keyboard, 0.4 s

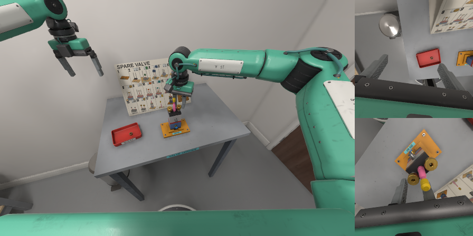R 10 367 441, 0 100 1, -96 -1 30, 29. L -384 228 483, 0 100 0, 100 0 1, 110. Camera 530, 0 72 69, 100 0 0

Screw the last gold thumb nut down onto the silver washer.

R> d1 s1 e10 x12
